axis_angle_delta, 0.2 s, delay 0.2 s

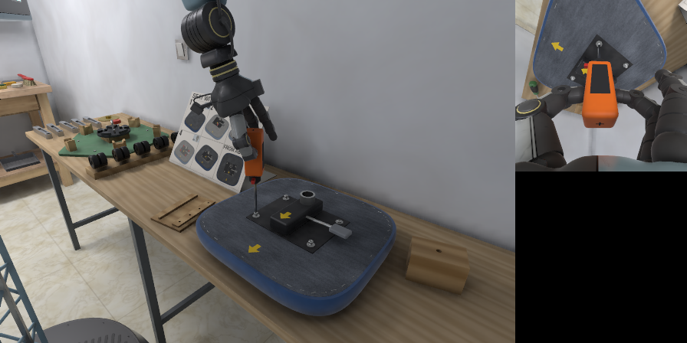R 630 -87 1021, 30 -12 -95, 45 89 3, 35, tips 0 -33 157, 30 95 176, 0 25 159, -30 95 177. Base. Camera 424 -736 1288, 28 86 -43, 95 -31 -2

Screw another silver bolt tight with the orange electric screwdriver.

position: 0.0 0.0 -0.7; gripper: 2.0; thumb: 0.0 1.9 -0.9; index: 0.0 0.1 0.0; middle: 0.0 -3.0 -1.6; ring: 0.0 0.0 -0.1
base: 0.0 0.0 0.0
